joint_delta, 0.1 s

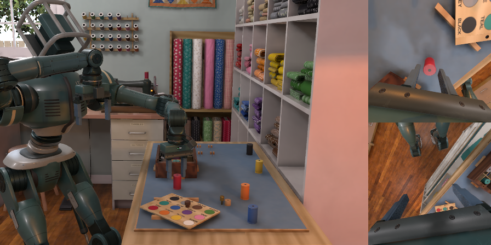R joints 115 24 -86 108 -64 96 -93, 350 -39 267, 0 0 -100, 0 100 0, 110. L joints 78 28 -77 74 -102 93 22, 556 164 61, 0 0 -100, -38 -93 0, 44. Torso joints 317. Base. Camera 1464 -849 560, -64 74 -22, 75 66 1

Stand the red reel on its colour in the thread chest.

L500500500500500500500460 B500500500
